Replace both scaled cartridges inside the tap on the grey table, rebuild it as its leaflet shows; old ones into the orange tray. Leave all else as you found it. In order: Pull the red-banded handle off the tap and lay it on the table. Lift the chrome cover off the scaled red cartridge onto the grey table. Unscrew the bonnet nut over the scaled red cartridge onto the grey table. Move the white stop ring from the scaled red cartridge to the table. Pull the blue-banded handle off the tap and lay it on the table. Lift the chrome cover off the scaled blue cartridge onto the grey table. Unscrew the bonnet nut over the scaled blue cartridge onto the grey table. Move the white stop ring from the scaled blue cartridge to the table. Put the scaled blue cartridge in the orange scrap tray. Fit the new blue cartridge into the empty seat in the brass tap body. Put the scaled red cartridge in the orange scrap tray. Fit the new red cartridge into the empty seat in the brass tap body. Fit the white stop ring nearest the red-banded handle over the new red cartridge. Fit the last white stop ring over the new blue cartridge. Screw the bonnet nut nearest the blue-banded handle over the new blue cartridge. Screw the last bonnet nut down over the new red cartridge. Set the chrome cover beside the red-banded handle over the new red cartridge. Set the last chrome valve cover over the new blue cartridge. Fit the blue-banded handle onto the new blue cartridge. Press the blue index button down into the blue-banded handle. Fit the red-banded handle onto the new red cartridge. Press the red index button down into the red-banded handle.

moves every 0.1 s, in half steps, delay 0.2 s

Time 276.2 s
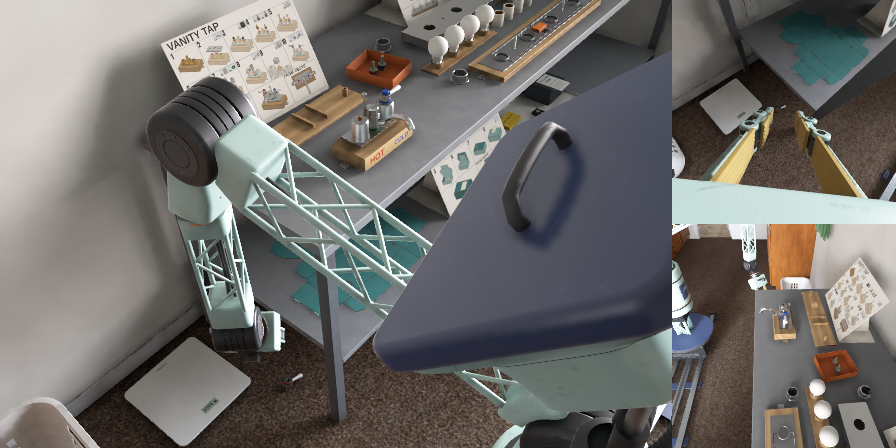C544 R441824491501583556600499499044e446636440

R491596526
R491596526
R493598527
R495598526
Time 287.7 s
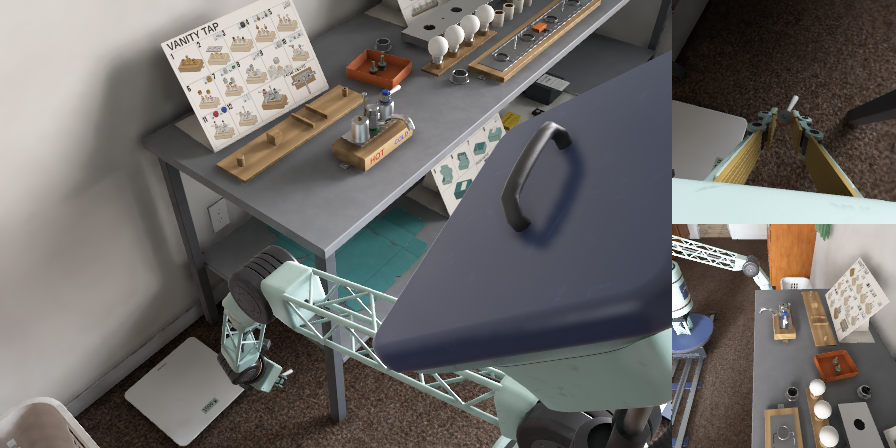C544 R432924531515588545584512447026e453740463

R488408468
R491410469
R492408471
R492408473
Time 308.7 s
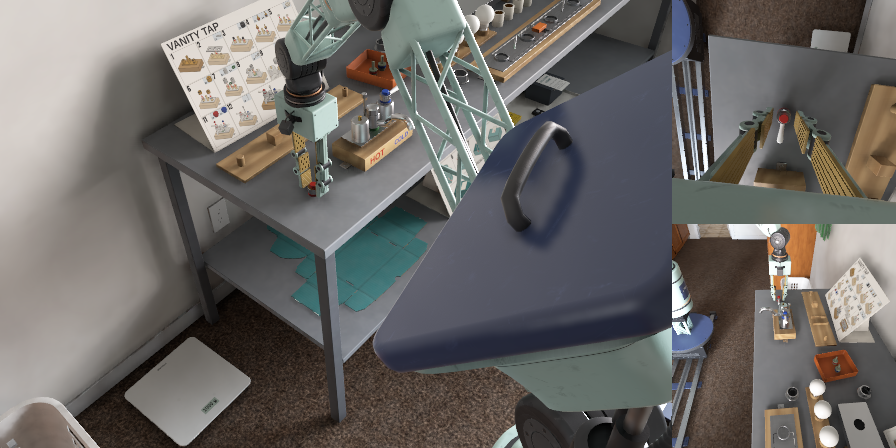C544 R474753553500600500427500568044e516595470

R499506498500506500500
R499510498500510500500
R499512498
R499508498
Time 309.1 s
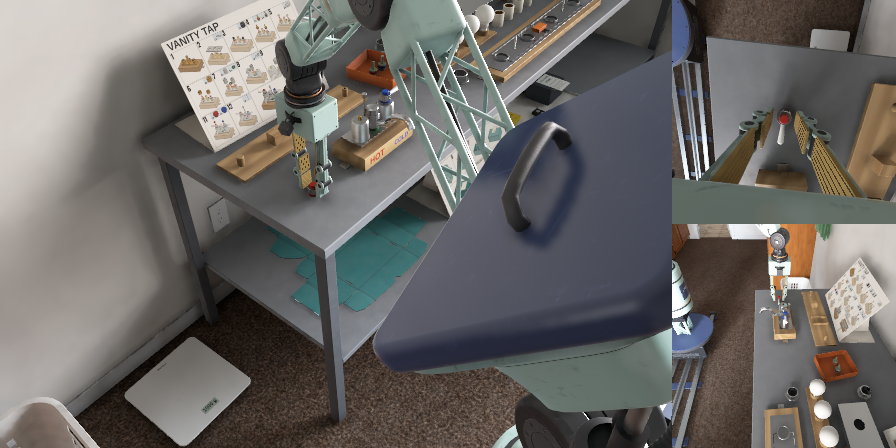C544 R474753552500600500429500570044e516595470

hold
hold
R500500500500502500477
hold
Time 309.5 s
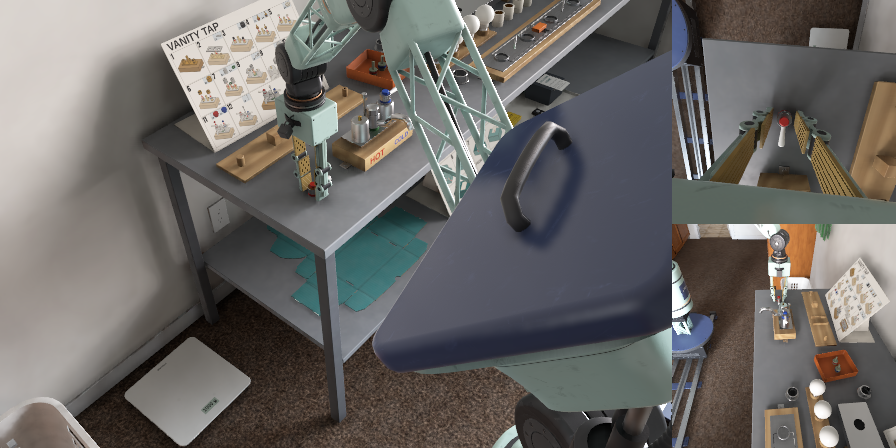C544 R474755552500600500430500571044e515596470

R500500500500500500500
hold
hold
hold
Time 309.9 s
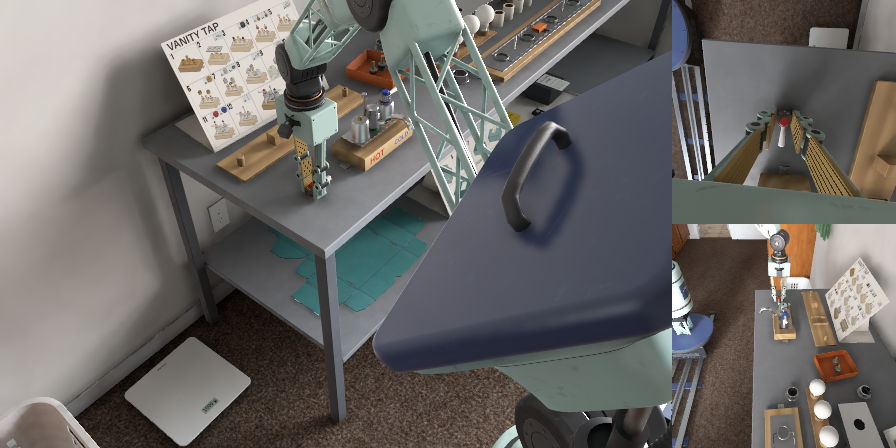C544 R474755552500600500430500572027e515596470

hold
R500500500500500500492
hold
hold
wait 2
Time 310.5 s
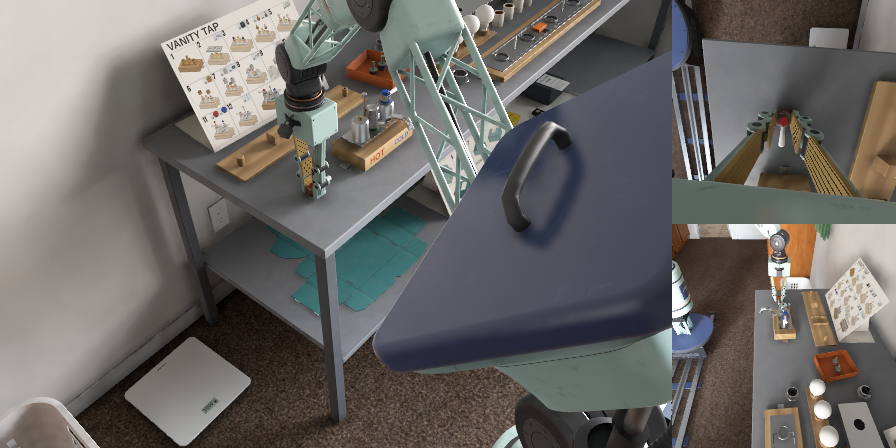C544 R474755552500600500430500572027e515596470

R500480500
R500460500
R500452500
R500462500500498500500
R501470502498492501500
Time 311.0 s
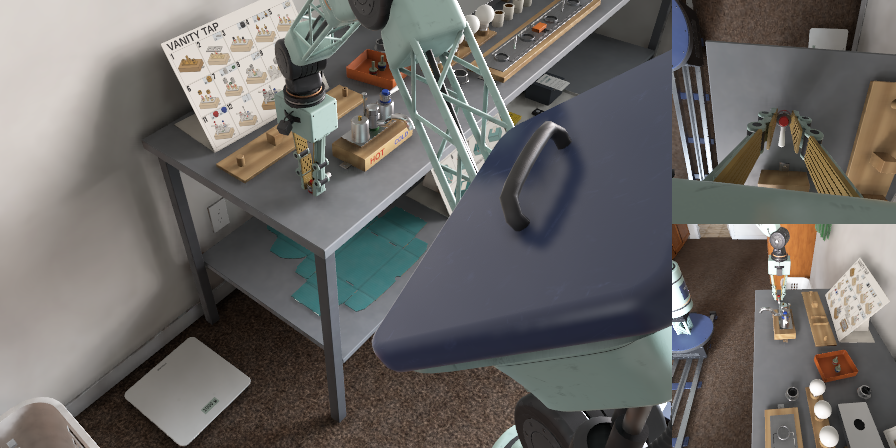C544 R474751552500600500430500572027e516594469

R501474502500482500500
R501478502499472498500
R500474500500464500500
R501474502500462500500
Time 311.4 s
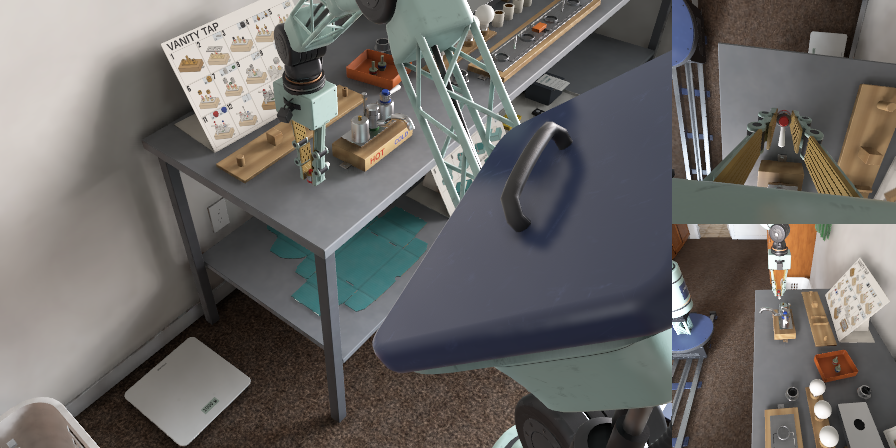C544 R474744552500600500426500567027e518591466

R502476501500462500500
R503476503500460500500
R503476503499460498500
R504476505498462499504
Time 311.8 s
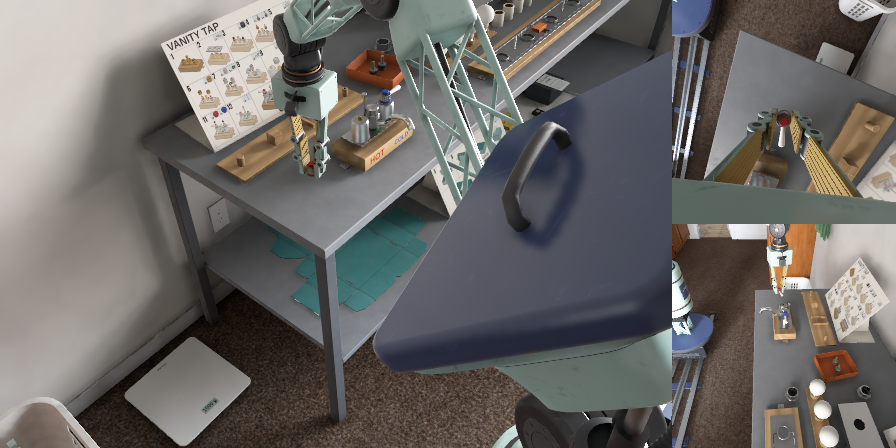C544 R474739553500600500411500545027e519589465

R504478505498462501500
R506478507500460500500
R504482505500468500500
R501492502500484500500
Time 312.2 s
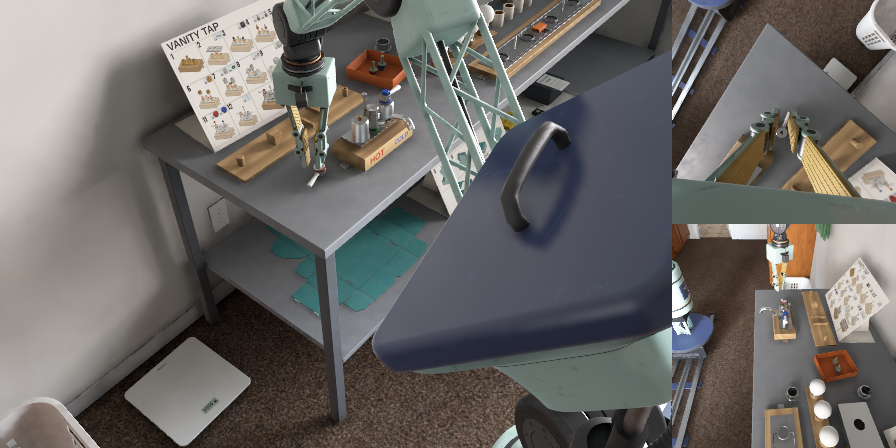C544 R475734554500600500401500517019e520587464

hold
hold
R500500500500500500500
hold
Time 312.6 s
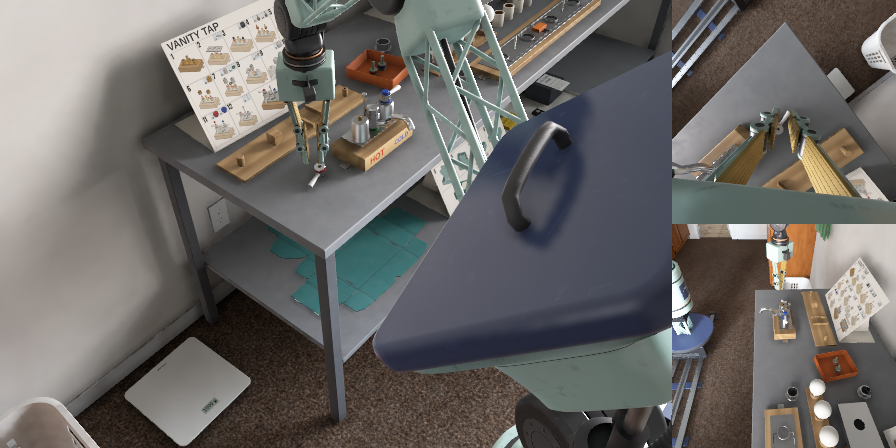C544 R476731554500600500400500502020e520586463

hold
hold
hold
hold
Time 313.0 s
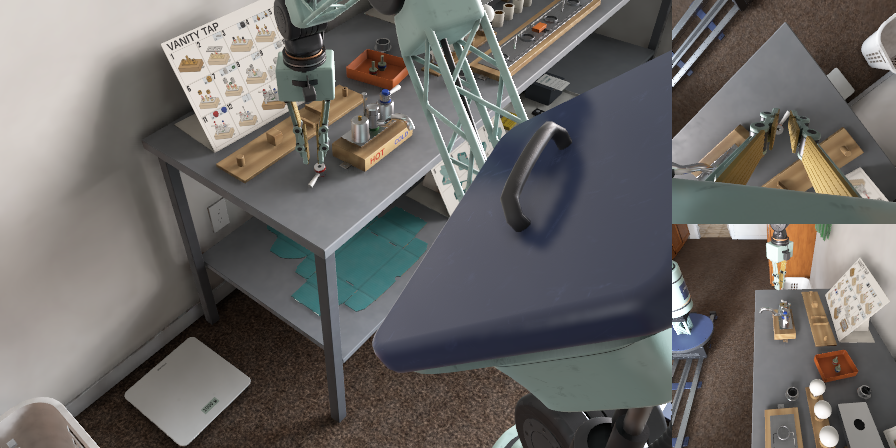C544 R476731554500600500400500502020e520586463

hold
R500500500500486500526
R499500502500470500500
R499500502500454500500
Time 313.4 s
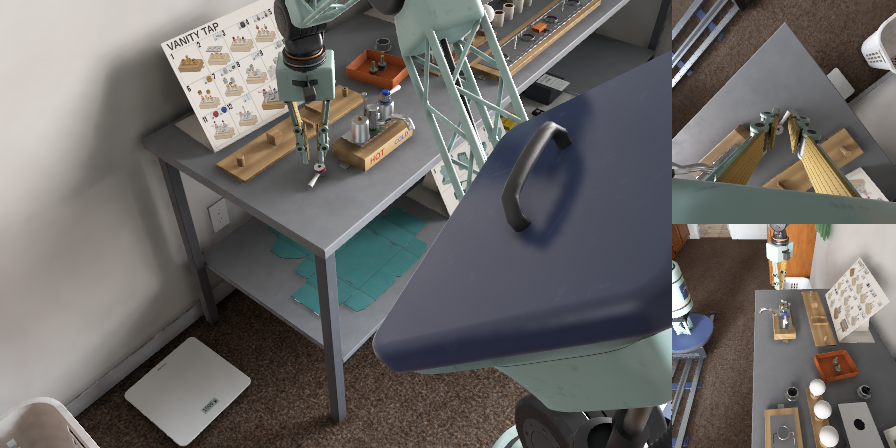C544 R476731554500600500400500502020e520586463

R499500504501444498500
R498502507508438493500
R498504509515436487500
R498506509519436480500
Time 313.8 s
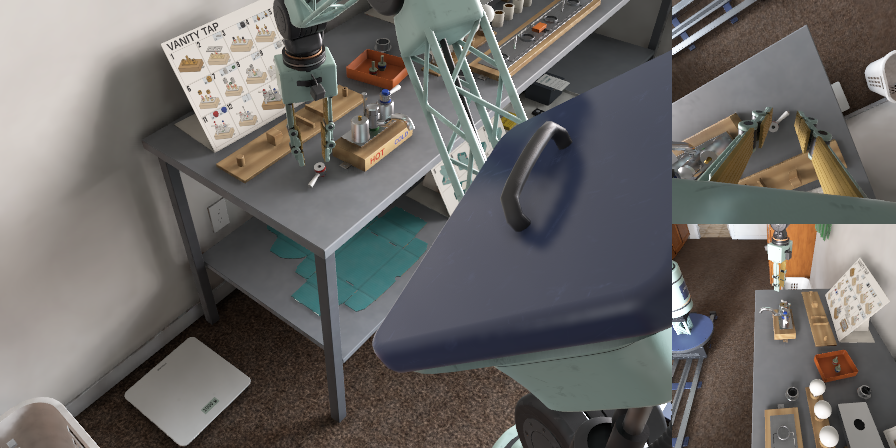C544 R476731555500600500404500472046e520587463

R498506509524438474500
R499508511524440470500
R499508511522440469500
R498512513519440465500
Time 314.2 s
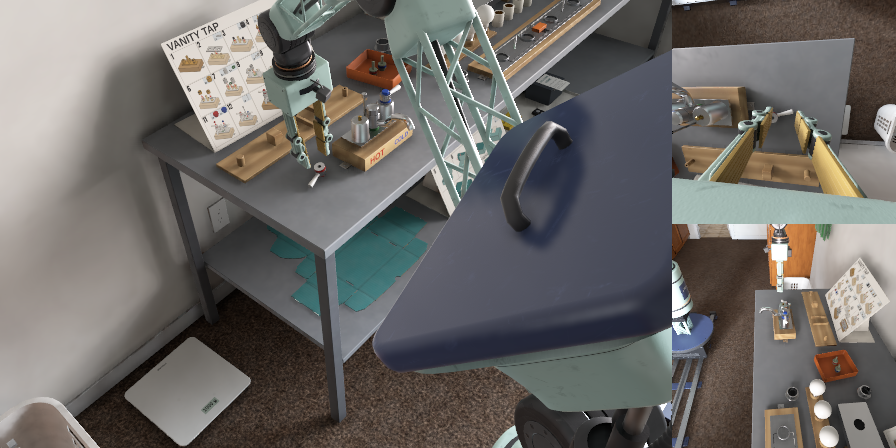C544 R475733557509599514428516433046e516585459

R500512513518442461500
R497514511517442458500
R498516513516444454500
R500518513513448452500
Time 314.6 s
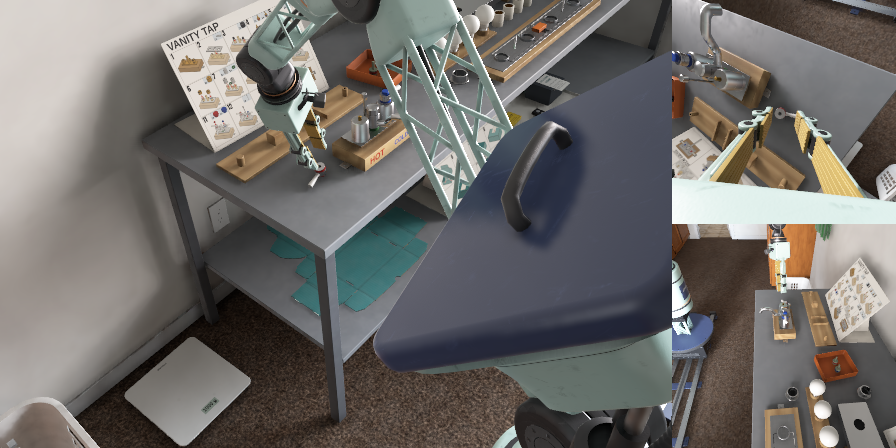C544 R475735559522592534469539413046e509584454

R500518513513450450500
R500518513509452447500
R497522511508454443500
R500522513506456442500
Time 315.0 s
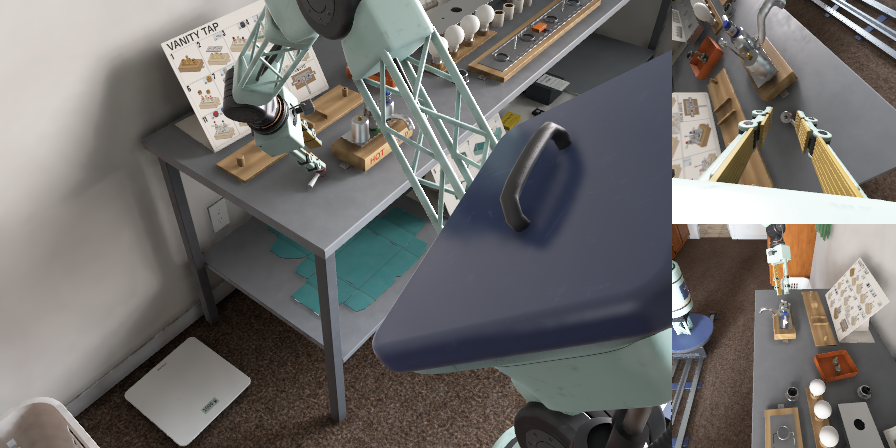C544 R476738562533579552519548414046e499588452

R501524510505458440500
R501524510505462438500
R498526509505466438500
R500526506505472440500
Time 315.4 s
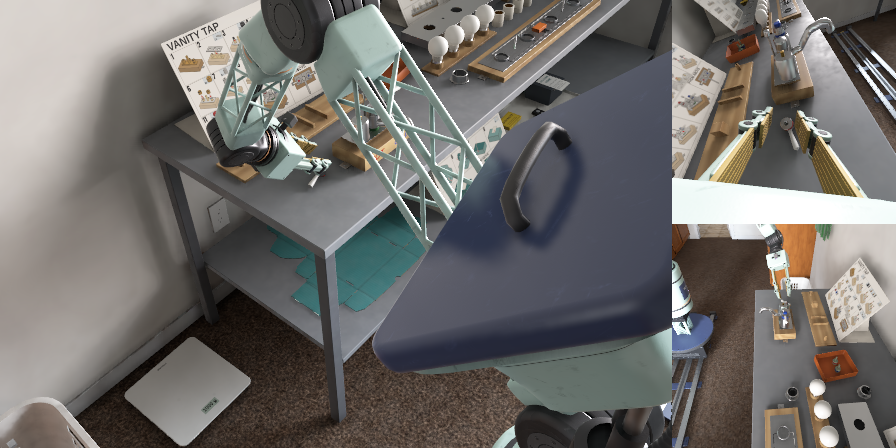C544 R476743564542562566562533429046e488598454

R502526506508480448500
R501524504512490463500
R501518504517496480500
R500510500512500492500
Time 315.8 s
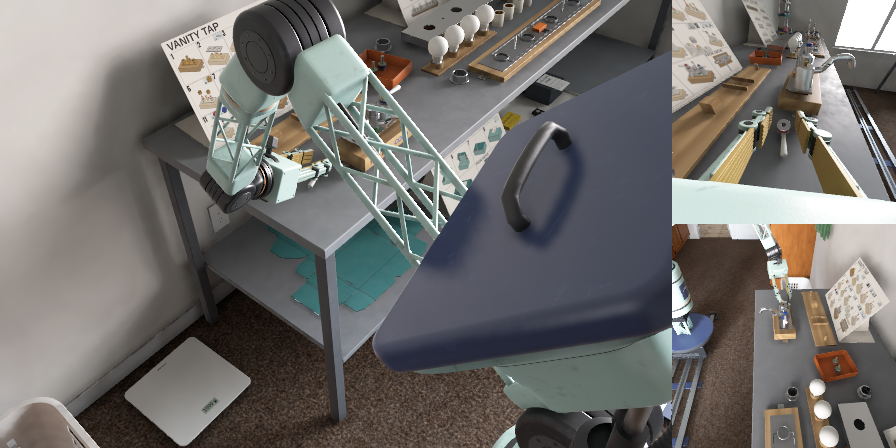C544 R476748566548542577584504445046e477612457

hold
R500498500502500499500
hold
hold
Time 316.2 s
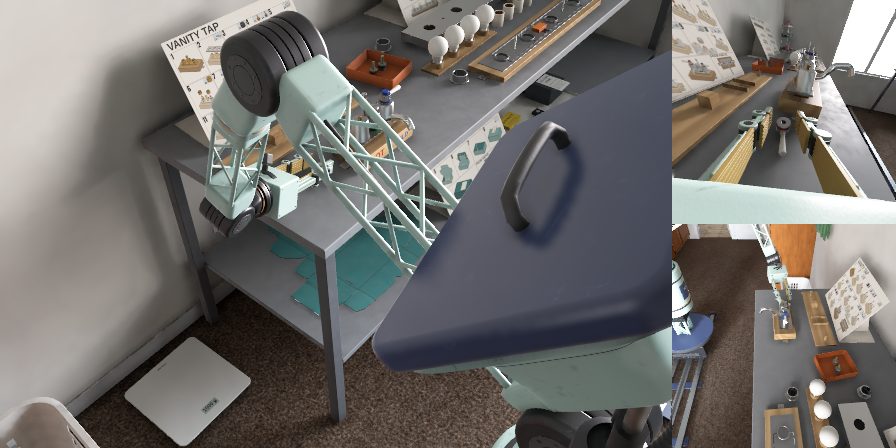C544 R476750566551531580585500447046e472620459

R502514499
R502526499
R500528500
R500518500
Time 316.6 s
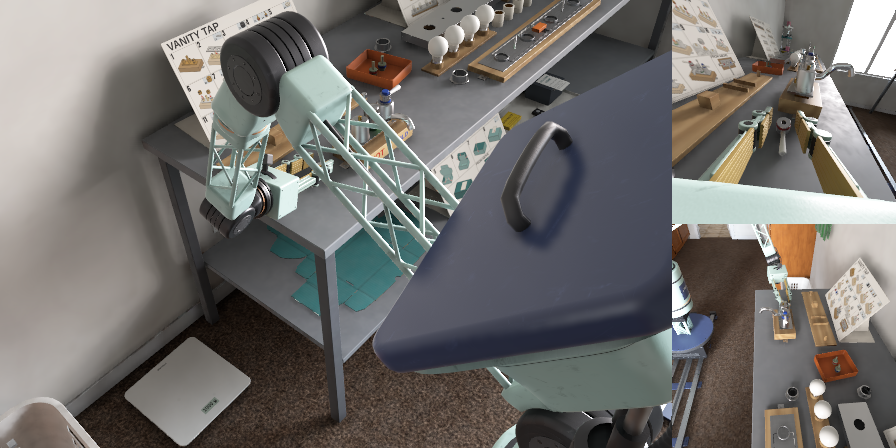C544 R476751566550531581585500447046e472620459

R500508500
hold
hold
R500500500500500500476
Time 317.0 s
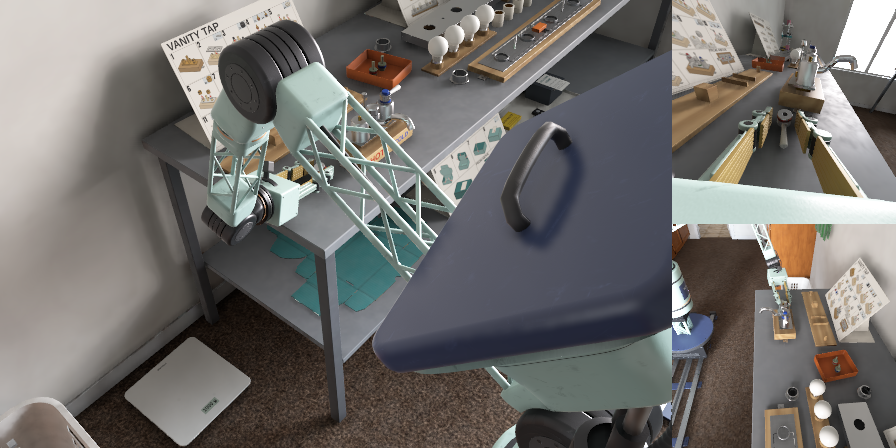C544 R476755566550531581585500447046e470624461

hold
hold
hold
hold
hold
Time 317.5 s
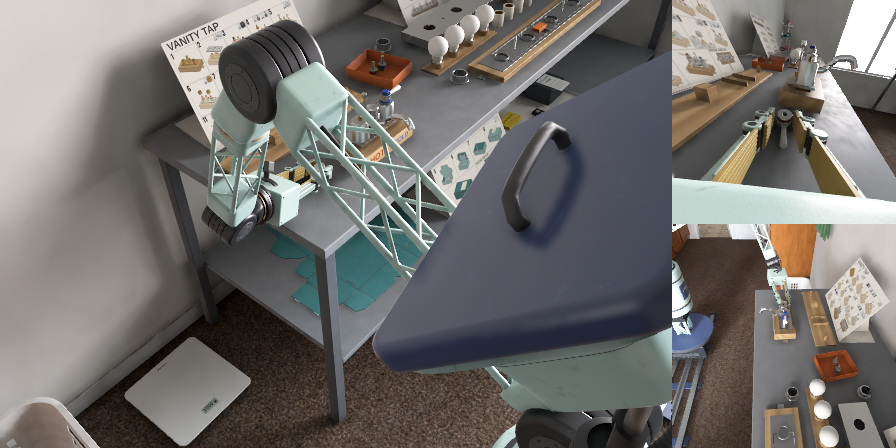C544 R476755566550531581585500447031e470624461

hold
R500500500500500500494
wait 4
R499486498
R498472494
R495458483
R490456474500502500500
